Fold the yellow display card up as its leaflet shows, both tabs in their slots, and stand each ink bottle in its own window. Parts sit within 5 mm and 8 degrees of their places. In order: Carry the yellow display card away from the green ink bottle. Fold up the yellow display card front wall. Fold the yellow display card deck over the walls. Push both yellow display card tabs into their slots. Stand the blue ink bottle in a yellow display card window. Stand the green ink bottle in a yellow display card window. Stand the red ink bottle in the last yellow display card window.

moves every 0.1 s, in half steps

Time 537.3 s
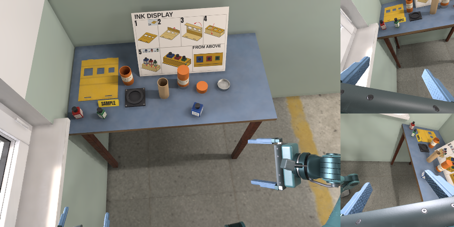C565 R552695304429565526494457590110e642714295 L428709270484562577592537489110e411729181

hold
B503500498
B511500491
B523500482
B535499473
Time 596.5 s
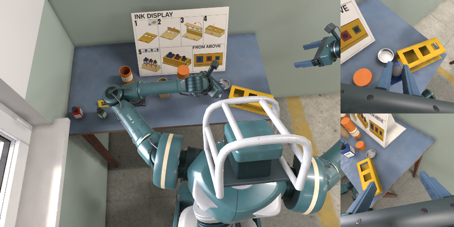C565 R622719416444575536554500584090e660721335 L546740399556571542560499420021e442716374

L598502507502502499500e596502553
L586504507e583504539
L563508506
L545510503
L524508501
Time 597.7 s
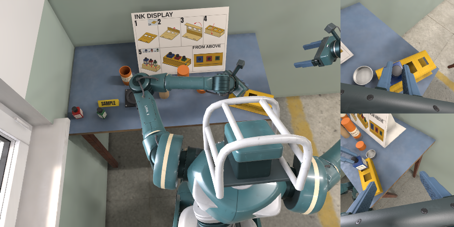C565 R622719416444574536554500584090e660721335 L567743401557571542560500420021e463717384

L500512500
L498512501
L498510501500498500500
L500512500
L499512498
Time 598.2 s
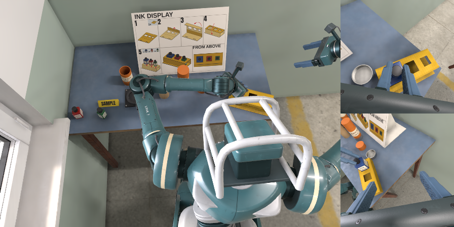C565 R622719416444574536554500584090e660721335 L567746401556571543560500420021e463719384

L499512498
L500510500
L500512500
L500512500
L500512500
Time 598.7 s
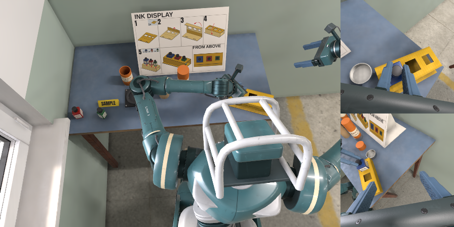C565 R622719416444574536554500584090e660721335 L567749401556571543560500420021e463721384

L500510500
L500510500
L500510500
L500512500
L500512500
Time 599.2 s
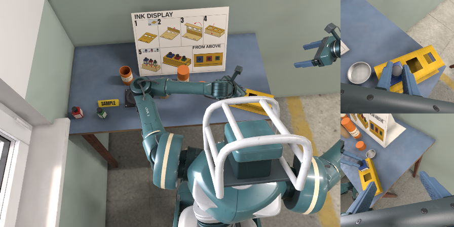C565 R622719416444574536554500584090e660721335 L567752401556571543560500420021e462723384

L500512500
L500510500
L500512500
L500512500
L500512500
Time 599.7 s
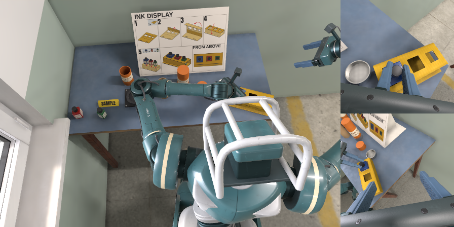C565 R622719416444574536553500584090e660721335 L567755401557571543560500420021e462724383

L500512500
L500500500
hold
hold
hold
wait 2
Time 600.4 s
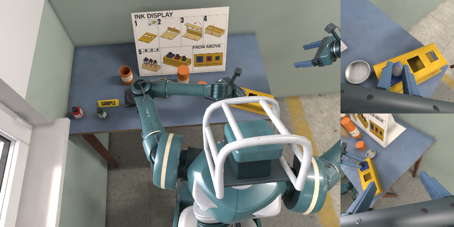C565 R622719416444574536554500584090e660721335 L567755401556571543560500420021e462725383

L500500500500500500515
hold
hold
hold
hold
hold
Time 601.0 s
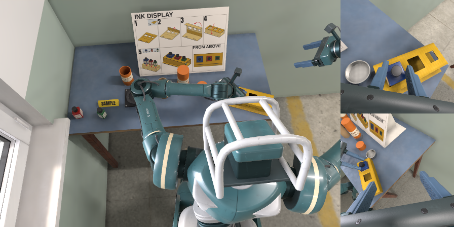C565 R622719416444574536553500584090e660721335 L567755401556571543560500420036e462725383

L498488501500500500509
L498464501500498500500
L496436502500492500505
L489412500500482500500
L465414504500474500500
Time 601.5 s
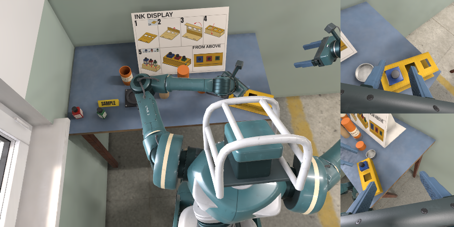C565 R622719416444574536553500584090e660721335 L565740401553570548567500426049e464718385

L429442506500468500500e464456491
L398472510500466500500
L386490509500468500500
L385498509498470501500
L384502512499470503500
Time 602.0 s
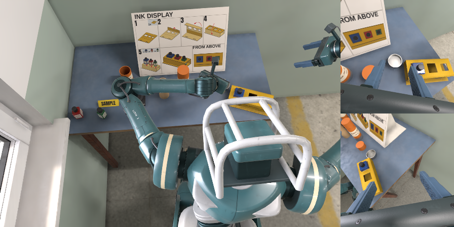C565 R622719416444574536553500585090e659721336 L538734403537571560586499448049e448713378

L383502516501472502500
L387504519500474500500e416498435
L386502524500474500500
L388500527498474501500
L387502526499474503500
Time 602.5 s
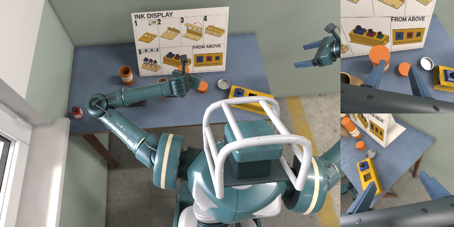C565 R622719416444574536553500584090e660721335 L508734409522571567595499470049e426713361

L386502524501474502500
L387500515500476500500
L386500507500476500500
L386500496500476500500
L385500485501476502500
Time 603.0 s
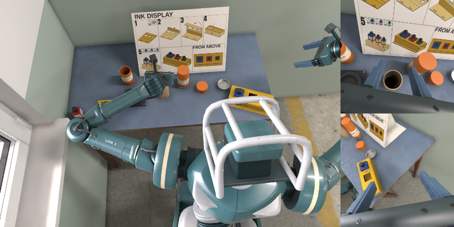C565 R622719416444574536553500585090e660721335 L478735411506570571600499492049e413712338

L389500477498478501500
L390500475498478501500
L389500473500476500500e485494396
L389500468501476502500
L390500466500476500500
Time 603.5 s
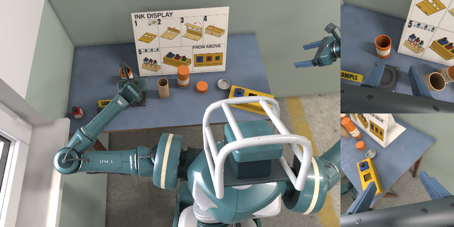C565 R622719416444574536553500585090e660721335 L449735403491571570599500513049e408709310

L392500459498474501500
L396500453500472500500
L399500445500472500500e520500413
L400502442500470500500e522506419
L402506441499468503500
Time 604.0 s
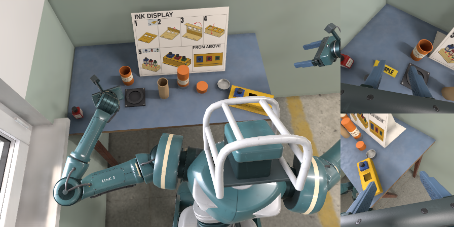C565 R622719416444574536553500584090e660721335 L421735389474571566593499538049e412709286

L415522447499468503500
L436548462500470500500
L460562478500476500500
L478558490500484500500
L490540496500490500500
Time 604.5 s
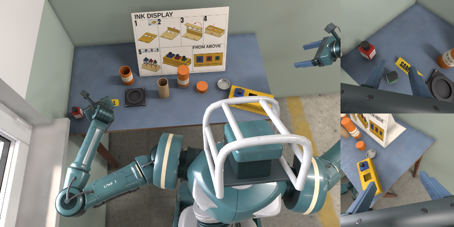C565 R622719416444574536553500584090e660721335 L409747382460571559583499556049e415708277

hold
L500504500
hold
hold
L503516497500500500496
L503530492500500500489e503510497
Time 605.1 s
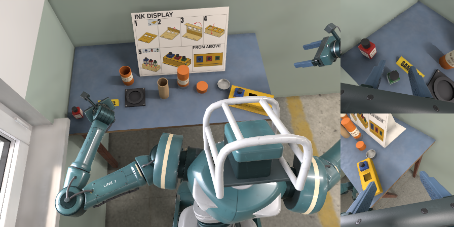C565 R622719416444574536554500584090e660721335 L409750381460571558582500557049e415708277

L503534492
L503528497
L501518497
hold
L500500500
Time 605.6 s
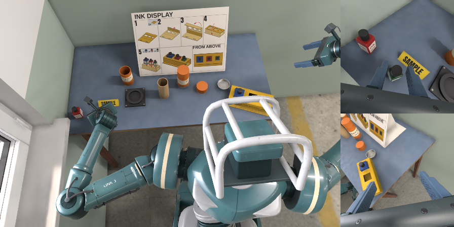C565 R622719416444574536553500584090e660721335 L409756380460571558582499557038e415710276

L500500500500500500472
hold
hold
hold
hold
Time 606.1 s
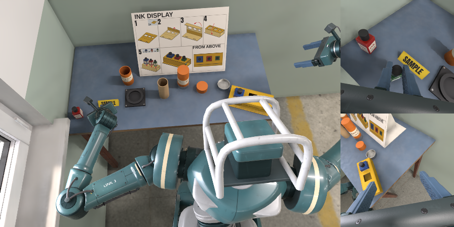C565 R622719416444574536554500584090e660721335 L409756380460571558582499557021e415710276

hold
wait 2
L501470502500502500500
L501440502500504500500
L502414499498506501500
L500398500500508500500
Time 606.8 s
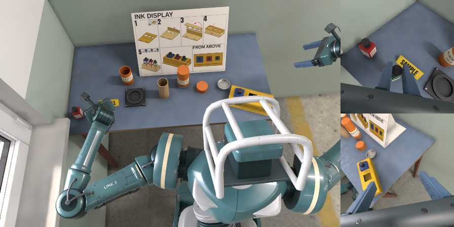C565 R622719416444574536554500584090e660721335 L409745380461571559583500555021e416708275

L503390501500510500500e498496505
L505390502500510500500e492500516
L518396507500512500500
L537406515500516500500
L565438527500520500500
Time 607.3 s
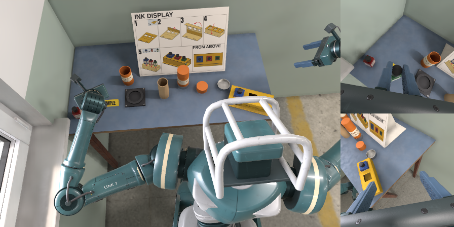C565 R622719416444574536554500584090e660721335 L413717382468571562589500546021e413706281

L591468536500524500500
L603490539500526500500
L605498538502526499500e482504577
L609502537502524499500
L610500534502524499500
